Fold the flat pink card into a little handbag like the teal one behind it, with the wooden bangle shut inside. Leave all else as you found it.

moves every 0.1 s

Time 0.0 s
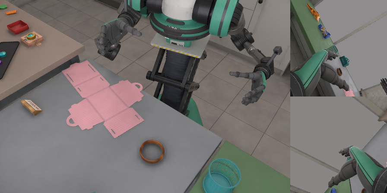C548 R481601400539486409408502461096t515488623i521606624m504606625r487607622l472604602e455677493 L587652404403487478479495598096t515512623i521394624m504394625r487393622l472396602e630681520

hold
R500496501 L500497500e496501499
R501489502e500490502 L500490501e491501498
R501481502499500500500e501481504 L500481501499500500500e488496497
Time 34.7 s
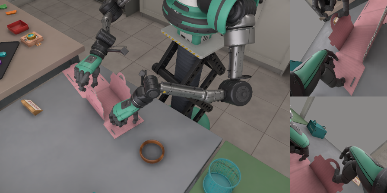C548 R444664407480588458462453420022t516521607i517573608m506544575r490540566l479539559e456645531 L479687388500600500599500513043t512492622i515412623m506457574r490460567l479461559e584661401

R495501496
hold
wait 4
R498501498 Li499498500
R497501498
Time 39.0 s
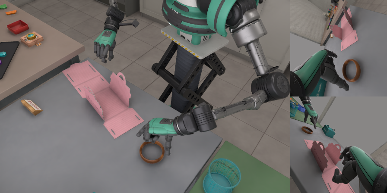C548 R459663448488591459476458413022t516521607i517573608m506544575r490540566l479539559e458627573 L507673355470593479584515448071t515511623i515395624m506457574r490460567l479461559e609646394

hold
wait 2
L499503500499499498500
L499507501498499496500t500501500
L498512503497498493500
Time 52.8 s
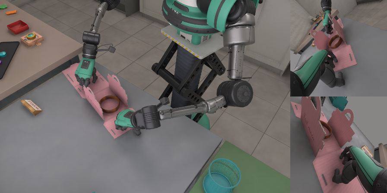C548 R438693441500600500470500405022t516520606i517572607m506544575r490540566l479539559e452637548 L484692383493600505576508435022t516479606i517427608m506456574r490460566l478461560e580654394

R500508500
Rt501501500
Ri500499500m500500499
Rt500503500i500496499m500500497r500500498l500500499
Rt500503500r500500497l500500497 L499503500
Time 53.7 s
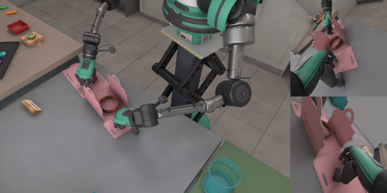C548 R438693441500600500470499405017t516524604i518569606m506544569r490540561l479540555e453638548 L482691385493600505576509435023t516480607i517427608m506456574r490460566l478461560e578654394

R500509500t500499502i499503502r500501500l500501500 L495503505
Rm500500501l500500501 L495502504
Rt500498502m500500502r500500502l500499502 L496498504t502498500
Rm500500502 L496492504t502497499
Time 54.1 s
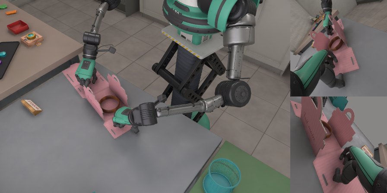C548 R438693441499600500470500405018t516523604i517568606m506544570r490541562l478540556e453638548 L482691386493600505576508435026t516483608i517427608m506456574r490460566l478461560e578654394

Rm500500502r500500502 L495485504501500501500
Rl501500501 L494479505502500502500t502495498
Rm500500501 L492475509504500504500t501494497
Rm500500501 L489473512506500506500t501493497
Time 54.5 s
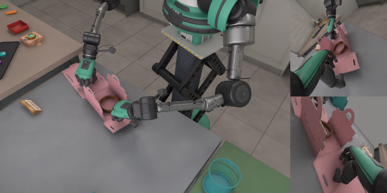C548 R437693441499600500470500405018t515523604i517569606m506544572r490541564l479540557e453638548 L480682388489599508575513435026t517483607i517427608m506456574r490460566l478461560e578653393

Ri499503502l500500501 L487474514508500509500t501492497
Rr500500501 L485476517510500511500i500501500
L484481520510500511500t501492498
Rm500500501 L482485521510500511500
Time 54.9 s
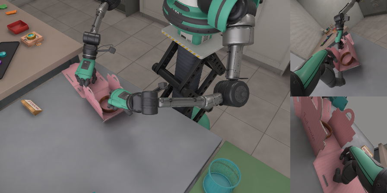C548 R437693441499600500470499405018t515523604i517569606m506544572r490541565l478540558e453638548 L475671394475595520572532438019t518476604i517428608m506456574r490460566l478461560e577655395

L483490520509500509500
L484494518508500508500t500499501
L486497516505500506500t499502502
L488499513503500504500t498504502
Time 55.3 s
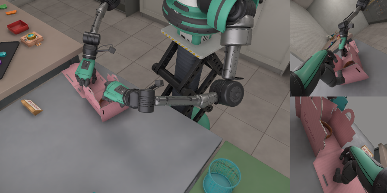C548 R437693441500600499470499405018t515523604i517569606m506544573r490541565l478540558e453638548 L469668402466590528568544441018t518475605i517428608m506456574r490460566l478461560e575658399

L491500510t498504502
L492502507
L494503506t499502501
L494504505t500502501
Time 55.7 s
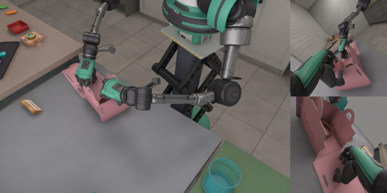C548 R437693441499600499470499405018t515523604i517569606m506544573r490541565l478540558e453638548 L467668405465589529567545442021t516478607i517428608m506456574r490460566l478461560e573659400

L495504505
L495504504t500501500
hold
Lt501500500
L498503500
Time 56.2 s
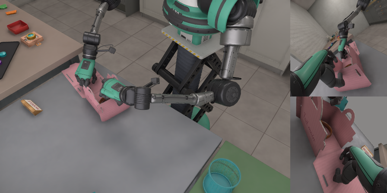C548 R437693441499600500470499405018t515523604i517569606m506544573r490541565l478540558e453638548 L466669406465589529567545442023t516480606i517428608m506456574r490460566l478461560e572660401

L500503498t501499500
L501502496
L502501495t501499501
hold
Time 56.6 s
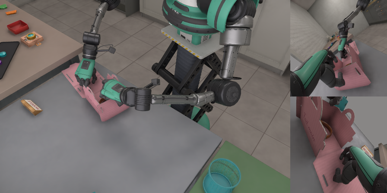C548 R437693441500600499470499405018t515523604i517569606m506544573r490541565l478540558e453638548 L467669405465589529567545442022t517479606i517428608m506456574r490460566l478461560e573660401

hold
Lt500500499
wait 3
L499501498
L498501498
hold
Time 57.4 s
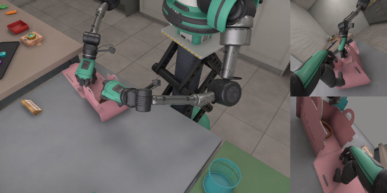C548 R437693441499600499470499405018t515523604i517569606m506544573r490541565l478540558e453638548 L467669405465589529567546442022t517479606i517428608m506456574r490460566l478461560e573659401

hold
L499501499
hold
L501500497
L504498493
R501510499 L508496488500499500500t499506501i499494500
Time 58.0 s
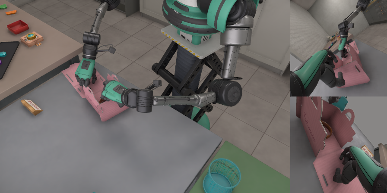C548 R437693441499600499470499405018t515523604i517569606m506544573r490541565l478540558e453638548 L468669403465589529567546442022t517479606i517427608m506456574r490460566l478461560e574659400

R503510497 L512495483500497500500t498511508i498489508
R506509493 L517498480501494500500t498511510i499491509
R511510488 L520502478501490500500t499507508i499493508
R515509483 L524506476500486500500
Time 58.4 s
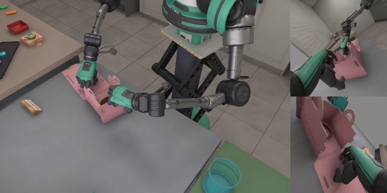C548 R440693437499600499470499405018t514523604i517569606m506544573r490541565l478540558e453639546 L476668395462589526573546450040t515491616i515415618m506456574r490460566l478461560e581659399

R519509480 L528507473500484500500
R521509477 L531507471501483500500t500501501
R523509475 L532507469501482500500
R524509473e505508473 L532509467500483500500
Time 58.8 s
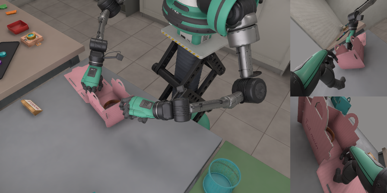C548 R448693428500600500470499405018t514523604i517569606m506544573r490541565l478540558e454642537 L489671382456588516583547470042t515492618i514414618m506456574r490460566l478461560e597660403

R524509472e505507472 L531510467500485500500e527501515
R523509473 L527513470500490500500
R523509475 L521518474500495500500
R520509477 L516520478500498500500
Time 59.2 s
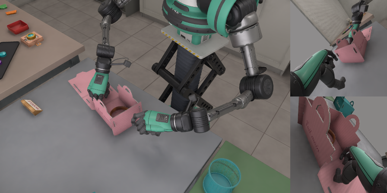C548 R456694417499600499470499405018t514523604i517569606m506544573r490541565l478540558e456644526 L499677370454588510586547481042t515492618i514414618m506456574r490460566l478461560e606660408

R517509480 L513518482
R514509485 L510512486
R510509491 L506506490
R507509495 L503502494
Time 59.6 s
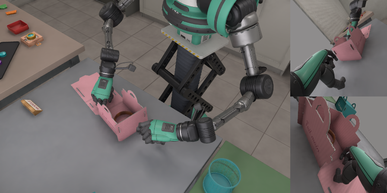C548 R460694411499600499470499405018t514523604i517569606m506544573r490541565l478540558e458645519 L503681365454588510586547481042t515492618i514414618m506456574r490460566l478461560e606660408

L501500497
hold
hold
hold
R500504502t502498502 L497501503
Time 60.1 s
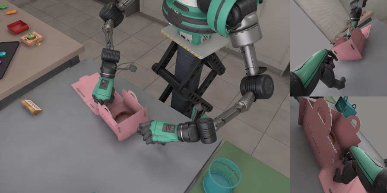C548 R461694411499600499470499405018t515523604i517570606m506544573r490541565l478540558e458646519 L503681365454588510586547481042t515492618i514414618m506456574r490460566l478461560e607660408

R499497504t502497502i499504502l500500501 L495501506500499500500
R493488512t501496502i499504502m500500501r500500501 L493501510
R486481521500499500500t501499501i500501501 L492500512
R479483529499495500500m500500501 L491499514500499500500
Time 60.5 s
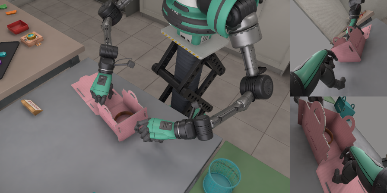C548 R458689415500600500471500404023t516520606i516573608m506544574r490541566l478539559e456644523 L501681368454588510586547482042t515492618i514414618m506456574r490460566l478461560e607661409

R474490533499490500500 L492500514
R470498534498486500500 L493500512
R469502533498484499500e491484536 L494501509
R468503533498483499500
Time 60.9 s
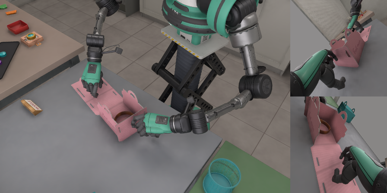C548 R447688429500600498488498401022t517521607i517572608m506544574r490541566l478540559e452639538 L498681374454588509586547483042t515492618i514414618m506456574r490460566l478461560e607662411

R468503533497482500500 L499500502500499500500
R468503534497482500500
R468504534498482500500
R468504533498483500500
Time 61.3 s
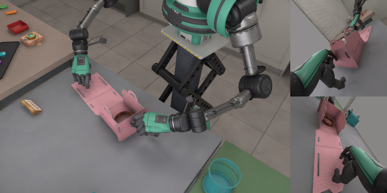C548 R434689443501600494514494401022t517521607i517572608m506544574r490541566l478540559e451634549 L497681374454588509587547483042t515492618i514414618m506456574r490460566l478461560e607662411

R471505531498484500500
R479508523498487500500
R487512514499491500500
R495513506
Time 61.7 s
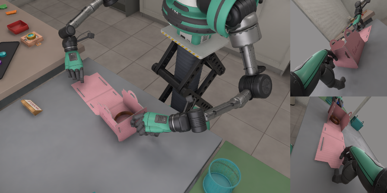C548 R424692453503600492532491406022t517521607i517572608m506544574r490541566l478540559e452635551 L497681374454588509587547483042t515492618i514414618m506456574r490460566l478461560e607662411

R498511502
R500509500
hold
Rt499499502
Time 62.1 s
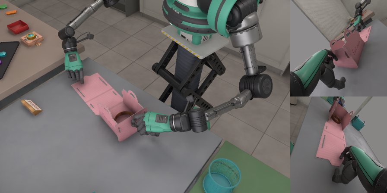C548 R424693454503600492532491406021t517522605i517572608m506544574r490541566l478540559e452635551 L498681374454588509587547483042t515492618i514414618m506456574r490460566l478461560e607662411

hold
R501507499i500501500
R504505498t498499503
R507502497t498498503 L498501501
R508502495
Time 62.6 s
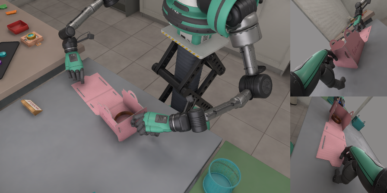C548 R425693453502600492532492406022t515521606i517573608m506544574r490541566l478540559e452635551 L497681374454588509587547483042t515492618i514414618m506456574r490460566l478461560e607662411

R507502494t501499502 L498500501
R506503494 L499500501
R505502495t502500501
R504497496 Li501500500
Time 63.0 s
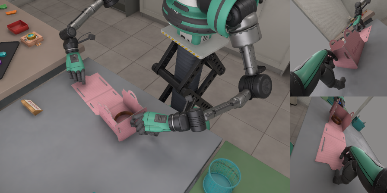C548 R426693452502600492532492406024t514519608i517573608m506544574r490541566l478540559e452635550 L497681375454588509587547484042t515492618i514415618m506456574r490460566l478461560e607662411

R504491497t503502500
R504482496498500500500t503503499
R504476495497500499500t503504498e496491504 Li502498500
R507470493497500499500t503505498
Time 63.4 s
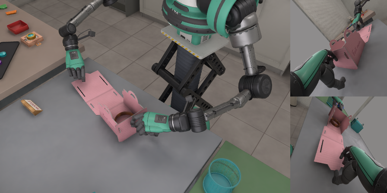C548 R427686451503599490533490406026t516517608i517573608m506544574r490541566l478540559e451633551 L497681374453588509586548484041t515492618i514416618m506456574r490460566l478461560e607662412

R509465490496500498500t502506498
R513461486493500497500t502507498 L499501502
R516462482491500496500t502507498
R519464478491500496500t502508498 Li502497501
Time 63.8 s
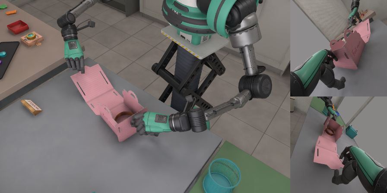C548 R431671446506598482532481407025t516519606i517573608m506544574r490541566l478540559e450630552 L497681374453588509586548484041t515492618i514416618m506456574r490460566l478461560e607662412

R522468475491500496500 Li503497501
R525472472490500496500t502507499
R526477471489500496500
R527482470489500496500e501506489 Li503497500
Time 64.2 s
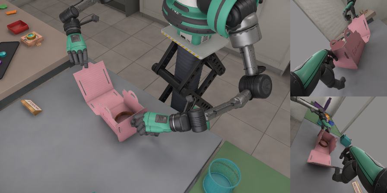C548 R440658435511594469531467411017t518526604i517573608m506544574r490541566l478540559e449631549 L497681374453588509586548484041t515492618i515415618m506456574r490460566l478461560e607662412

R527486469490500496500t501500501e501506486
R526492470493500497500t500497502e500506483
R523496474496501498500t499496503 Li500498500
R515498484t499495503
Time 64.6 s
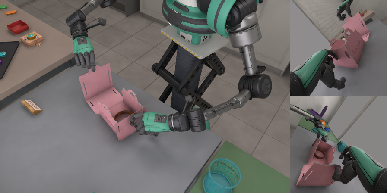C548 R450654423514590460530457415018t518525606i517573608m506544574r490541566l478540559e449633543 L497681375454588509587547484043t515492618i517413618m506456574r490460566l478461560e607662412

Rt499496501 Li499500500
R501499499499500500500t499497500 Li498502500
R500499501
R497497504t499499500
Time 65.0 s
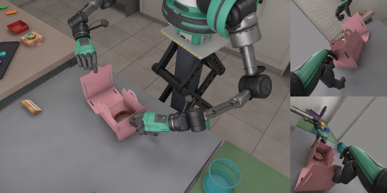C548 R451653421514590459529456415022t517521607i517573608m506544574r490541566l478540559e449633542 L497681375454588509587547483042t515492618i515414618m506456574r490460566l478461560e607662411

R493496509t500503500i500497500
R485498519500502500500t501509500i501492500
R479503529500503500500t501511500i501491500
R474508537499505500500t500505498i500495498m500500499r500500499l501500499
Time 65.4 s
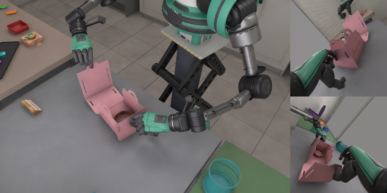C548 R446653429513590458527456414012t517528607i518566608m506544574r490541566l478540559e450633549 L497681375454588509587547483042t515492618i515414618m506456574r490460566l478461560e607662411

R471513540499506500500t501511494i502489494m500500497r500500497l501500498
R470515541500507500500t502519490i503483490m500500497l501500497e510492537
R471516541500507500500t500494502i500501503m500500502r500499502l500500501e510491534
R473521538500506500500t499493505i498505506m500500503e511494529
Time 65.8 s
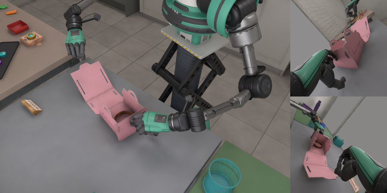C548 R434658446509589456519455413000t518540602i519555602m506543572r490540564l479539557e454630564 L497681375454588509587547483042t515492618i515414618m506456574r490460566l478461560e607662411

R476530533501505500500t500492504i499504505m500500501r500500501l500500501e510499521
R483539523502503500500t501506498i502493497m500500498r500501498l500500499
R489547514503502500500t500501500i500501500m500500501r500501500l500500501
R494547507r500500501
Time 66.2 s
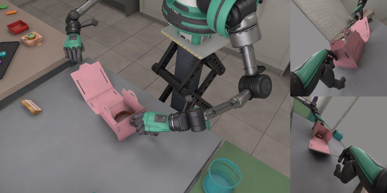C548 R426674456507590457515457411000t518536605i520556606m506543573r490541565l478539558e458632569 L497681375454588509587547483042t515492618i515414618m506456574r490460566l478461560e607662411

R496542505502500501500
R498531503502500501500
R499519502
R500508501
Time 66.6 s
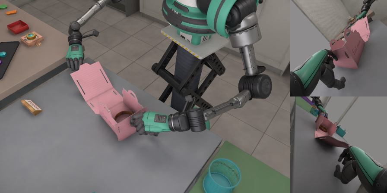C548 R425688458506591459515459410004t518533606i518561607m506543575r490540566l478539560e460638567 L497681375454588509587547483042t515492618i515414618m506456574r490460566l478461560e607662411

R500503500501500500500
hold
hold
hold
hold
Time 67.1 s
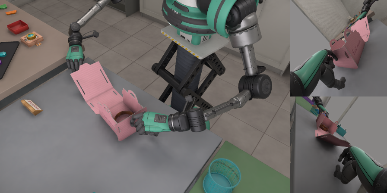C548 R425688458506591460515460410004t518533606i518561607m506543575r490540566l478539560e460638566 L497681375454588509587547483042t515492618i515414618m506456574r490460566l478461560e607662411

L501499501
hold
L501499501
hold
hold
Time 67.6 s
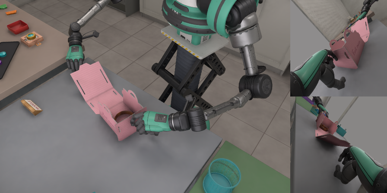C548 R425688458506591460515460410004t518533606i518561607m506543575r490540566l478539560e460638566 L497681375454588509587547483042t515492618i515414618m506456574r490460566l478461560e607662412

hold
R504499496499500500500
R509499490498500500500
R517500482497500499500e500504495
R523501476496501499500e500506493
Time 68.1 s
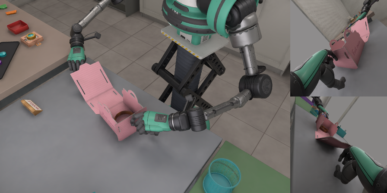C548 R428688454507590458515457411004t518533606i518561607m506543575r490540566l478539560e460639565 L497681375454588509587547483042t515492618i515414618m506456574r490460566l478461560e607662412

R526500472495501499500e501509491
R526500471495500499500e502511488
R525499471496500499500e501510487
R524497472496500500500e499507486
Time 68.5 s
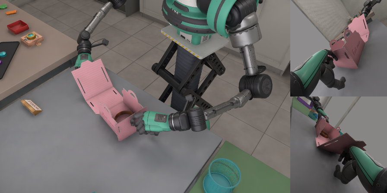C548 R439688442508587452513452414004t518533606i518561607m506543575r490540566l478539560e460643561 L497681375454588509587547483042t515492618i515414618m506456574r490460566l478461560e607662412

R522493474497500500500e497504488
R519488477497500500500
R516484481496500499500
R514481484496500499500i500500501
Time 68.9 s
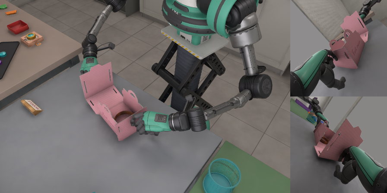C548 R447684432508585448513447416004t518533606i518561607m506543575r490540566l478539560e459644556 L497681375454588509587547483042t515492618i515414618m506456574r490460566l478461560e607662412

R513480484495500499500
R515482483496500500500
R516485482497500500500i499501500
R516487481
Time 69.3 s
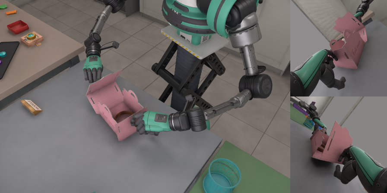C548 R453677424508582443513443419003t518533606i518560608m506543575r490540566l478539560e457644553 L497681375454588509587547484042t515492618i515415618m506456574r490460566l478461560e607662412

R516490481
R516493481
R515496482e495497484
R515497483
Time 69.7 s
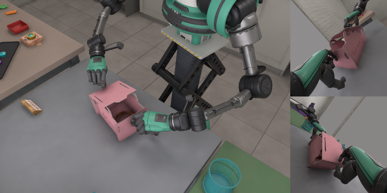C548 R458672417508581443513442420004t518533606i518560606m506543575r490540566l478539560e455642546 L497681375454588509587547484042t515492618i515415618m506456574r490460566l478461560e607662412

R514501485i499501503
R513503486i499501503
R511505489 Li501499500
R509507490
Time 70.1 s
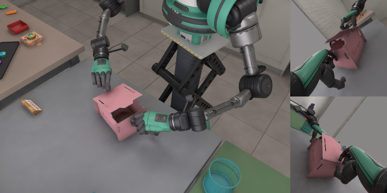C548 R464670411509581442513442420005t518533606i518563608m506543575r490540566l478539560e455644541 L497681375454588509587547484042t515492618i515415618m506456574r490460566l478461560e607662412

R507508491
R505508493i500497501
R503508495
R502507496i500496500
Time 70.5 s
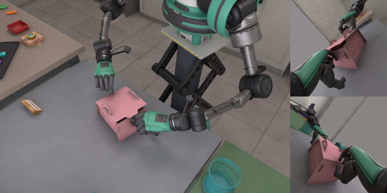C548 R467671407509581442513442420005t518533606i518564609m506543575r490540566l478539560e456646538 L497681375454588509587547484042t515492618i515415618m506456574r490460566l478461560e607662412

Ri500496500 Li501499500
Ri500496500
Ri500496501
hold
R500507501i500495500 L500500499
R500502501 L503498495
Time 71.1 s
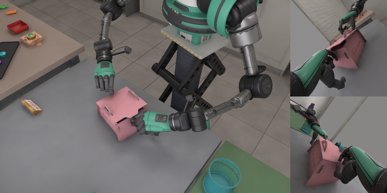C548 R467670407508581442512442420004t518533606i518562609m506543575r490540566l478539560e457646537 L498681375454588509587547484042t515492618i515414618m506456574r490460566l478461560e607662412

R500495500 L507494490500501500500t500501502i501496504
R502482497 L514487483t500506506i500491507
R504470493500501500500i500499499 L521480478500499501500t500512506i499488506
R510470483500503500500i500502499 L527470477500496503500t501514503i500490502
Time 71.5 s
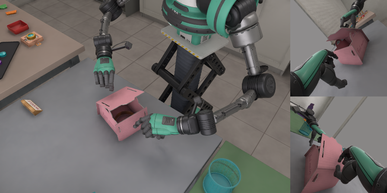C548 R468662404508582443512442419003t517533606i518558608m506543575r490540566l478539560e456646535 L504675367453588509586548484058t515502624i515401625m506456574r490460566l478461560e609660409

R517476473501504500500 L529462479501494505500t502512500i500491498
R520481466500505500500i500502500 L528460482501493506500t501508499i500494498
R520484465500506500500 L525464484501493505500t499504499i500496499
R518495470 L518474488501495504500
